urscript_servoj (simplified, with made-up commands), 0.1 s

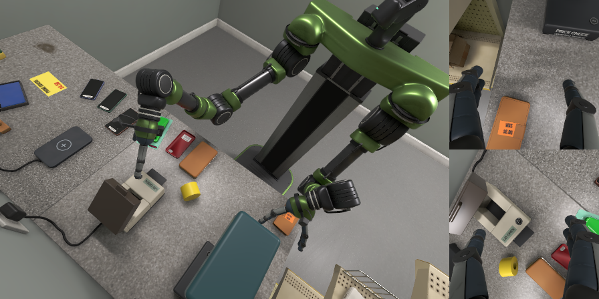R joints 12 58 81 38 -96 127, 780 -299 157, 35 -3 -94, -57 -80 -18, 126, tips 0 -75 146, 12 74 147, -12 74 147. L joints 2 24 131 34 -111 112, 592 201 82, 57 16 -80, 22 -98 -4, 126, tips 0 75 145, 12 -74 147, -12 -74 147. Torso joints 470. Camera 917 32 774, -50 -22 -84, -67 71 21
right: servoj([0.2162, 1.0036, 1.4107, 0.6653, -1.6773, 2.2216])
right: rq_move(0)
right: set_thumb([0.000, -0.075, 0.146])
right: set_index([0.012, 0.074, 0.147])
right: set_middle([-0.012, 0.074, 0.147])
left: servoj([0.0356, 0.4273, 2.2909, 0.5940, -1.9314, 1.9495])
left: rq_move(0)
left: set_thumb([0.000, 0.075, 0.145])
left: set_index([0.012, -0.074, 0.147])
left: set_middle([-0.012, -0.074, 0.147])
set_torso([0.470])

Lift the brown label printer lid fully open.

right: servoj([0.2040, 0.9920, 1.3185, 0.6614, -1.5830, 2.1549])
left: servoj([0.0356, 0.4266, 2.2905, 0.5937, -1.9306, 1.9489])
